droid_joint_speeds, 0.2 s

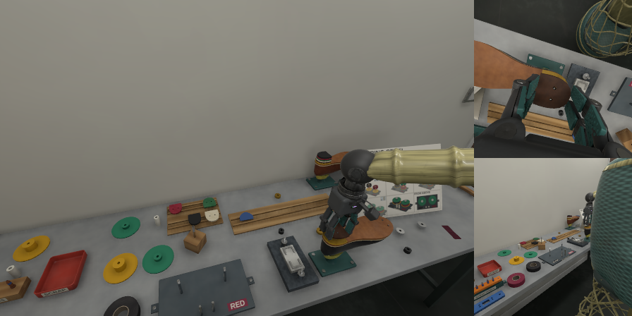R joints 135 60 37 126 -79 -68 -140, 581 -315 191, 0 0 -100, -26 97 0, 58. Torso joints 688. Base. Camera 139 -2 737, 84 -1 -54, -2 -100 0

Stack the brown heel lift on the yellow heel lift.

[-0.02, -0.01, 0.00, 0.00, -0.01, 0.02, 0.01, 0.55, 0.000, 0.000, 0.000, 0.00]
